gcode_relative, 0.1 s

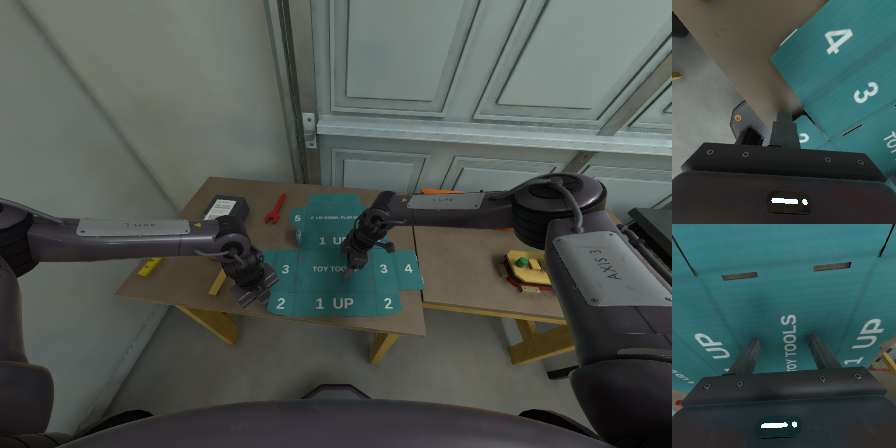R 517 -28 17, 0 34 -94, -100 -1 0, 70. L 397 212 22, 0 1 -100, 71 -70 0, 0. Base. Head 0 49. Camera 131 1 663, 66 0 -75, 0 -100 0

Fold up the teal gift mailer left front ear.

T2 G91 G1 X0.0 Y-2.0 Z6.6 A0.0 B0.0 C0.0 S0.1
